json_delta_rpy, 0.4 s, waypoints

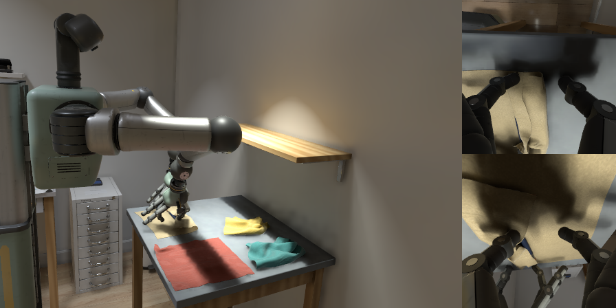R 386 62 29, -3 37 -93, -100 -1 3, 48, tips 0 -34 145, 23 103 129, 0 32 147, -23 101 130. L 438 221 19, -3 0 -100, 100 1 -3, 48, tips 0 34 145, 23 -103 129, 0 -32 146, -23 -100 131. Base. Camera 72 -1086 560, 42 88 -22, 91 -42 7

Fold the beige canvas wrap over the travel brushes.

{"right": {"position": {"x": -0.2, "y": -10.4, "z": -1.4}, "rotation": {"roll": -0.1, "pitch": 0.1, "yaw": 0.0}, "thumb": {"thumb_x": 0.0, "thumb_y": 0.0, "thumb_z": -1.0}, "index": {"index_x": 0.0, "index_y": -0.1, "index_z": 0.1}, "middle": {"middle_x": 0.0, "middle_y": 0.1, "middle_z": -0.1}, "ring": {"ring_x": 0.0, "ring_y": 1.5, "ring_z": -1.4}}, "left": {"position": {"x": -0.3, "y": 0.2, "z": -2.2}, "rotation": {"roll": 0.0, "pitch": -0.2, "yaw": 0.0}, "grip": 0.41, "thumb": {"thumb_x": 0.0, "thumb_y": 0.3, "thumb_z": 0.0}, "index": {"index_x": 0.0, "index_y": -0.1, "index_z": -0.1}, "middle": {"middle_x": 0.0, "middle_y": -2.7, "middle_z": 1.1}, "ring": {"ring_x": 0.0, "ring_y": -2.5, "ring_z": -2.4}}, "base": {"forward": 0.0, "left": -0.1, "turn_left": 0.0}}
